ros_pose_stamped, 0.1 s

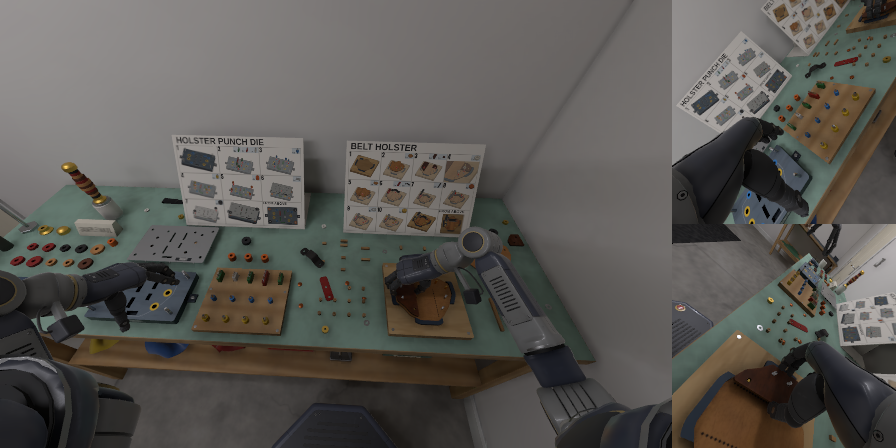R 441 -167 40, 5 0 -100, 0 100 0, 46, tips 15 15 124, 24 75 125, 6 76 125, -10 43 56, -22 42 51. L 326 417 152, 0 0 -100, -91 41 0, 96, tips 15 12 123, 21 -106 124, 4 -106 125, -13 -107 122, -28 -104 102. Base. Head 3 48. Camera 111 5 667, 67 3 -74, 5 -100 0
right_pose: {position: {x: 0.4413, y: -0.1668, z: 0.0398}, orientation: {x: 0.002, y: 1.000, z: 0.002, w: 0.023}}
right_gripper: {position: 0.0459}
right_thumb: {thumb_x: 0.0151, thumb_y: 0.0146, thumb_z: 0.1244}
right_index: {index_x: 0.0237, index_y: 0.0751, index_z: 0.1252}
right_middle: {middle_x: 0.0061, middle_y: 0.0760, middle_z: 0.1252}
right_ring: {ring_x: -0.0100, ring_y: 0.0433, ring_z: 0.0556}
right_little: {little_x: -0.0218, little_y: 0.0418, little_z: 0.0506}
left_pose: {position: {x: 0.3258, y: 0.4169, z: 0.1524}, orientation: {x: -0.544, y: 0.839, z: -0.001, w: 0.000}}
left_gripper: {position: 0.0960}
left_thumb: {thumb_x: 0.0150, thumb_y: 0.0120, thumb_z: 0.1231}
left_index: {index_x: 0.0211, index_y: -0.1057, index_z: 0.1242}
left_middle: {middle_x: 0.0040, middle_y: -0.1062, middle_z: 0.1253}
left_ring: {ring_x: -0.0125, ring_y: -0.1069, ring_z: 0.1215}
left_little: {little_x: -0.0281, little_y: -0.1044, little_z: 0.1022}
base: {forward: 0.0000, left: 0.0000, turn_left: 0.000}
head: {pan: 0.052, tilt: 0.838}

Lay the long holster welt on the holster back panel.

right_pose: {position: {x: 0.4414, y: -0.1670, z: 0.0387}, orientation: {x: 0.002, y: 1.000, z: 0.000, w: 0.023}}
right_gripper: {position: 0.0335}
right_thumb: {thumb_x: 0.0151, thumb_y: 0.0145, thumb_z: 0.1244}
right_index: {index_x: 0.0237, index_y: 0.0761, index_z: 0.1257}
right_ring: {ring_x: -0.0103, ring_y: 0.0428, ring_z: 0.0558}
right_little: {little_x: -0.0214, little_y: 0.0418, little_z: 0.0506}
left_pose: {position: {x: 0.3260, y: 0.4170, z: 0.1523}, orientation: {x: -0.544, y: 0.839, z: -0.001, w: 0.000}}
base: {forward: -0.0001, left: 0.0001, turn_left: 0.000}
head: {pan: 0.054, tilt: 0.838}
